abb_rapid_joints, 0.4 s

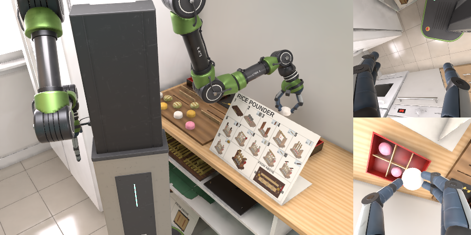R joints 76 11 95 -28 -81 -134, 149 -701 188, 1 5 -100, 56 82 5, 36, tips 0 -27 145, 12 26 147, -12 26 147. L joints 3 -49 131 0 -108 0, 145 224 124, 25 1 -97, -97 -5 -25, 126, tips 0 75 145, 12 -74 147, -12 -74 147. Torso joints 837. Base. Camera -1011 -32 987, 82 -12 -56, -16 -99 -2
T_ROB_R: MoveAbsJ [76.2,10.7,95.2,-27.9,-81.0,-134.0], vmax, fine, tool0;
T_ROB_R: g_MoveTo 35.9;
T_ROB_R: Set_thumb [0.0,-26.9,145.3];
T_ROB_R: Set_index [11.5,25.9,146.7];
T_ROB_R: Set_middle [-11.5,26.3,146.8];
T_ROB_L: MoveAbsJ [3.4,-48.5,130.6,-0.1,-107.7,-0.4], vmax, fine, tool0;
T_ROB_L: g_MoveTo 126.1;
T_ROB_L: Set_thumb [0.0,75.2,145.4];
T_ROB_L: Set_index [11.5,-74.1,146.5];
T_ROB_L: Set_middle [-11.5,-74.1,146.5];
Set_torso [836.8];
Set_base [0.0,0.0,0.0];

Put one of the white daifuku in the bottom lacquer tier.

T_ROB_R: MoveAbsJ [86.0,21.2,67.6,-26.2,-59.5,-133.7], vmax, fine, tool0;
T_ROB_R: g_MoveTo 21.5;
T_ROB_R: Set_thumb [0.0,-21.4,143.9];
T_ROB_R: Set_index [11.5,20.8,145.7];
T_ROB_R: Set_middle [-11.5,21.2,145.7];
T_ROB_L: MoveAbsJ [3.3,-48.5,130.6,-0.1,-107.7,-0.3], vmax, fine, tool0;
Set_base [0.1,0.1,0.0];
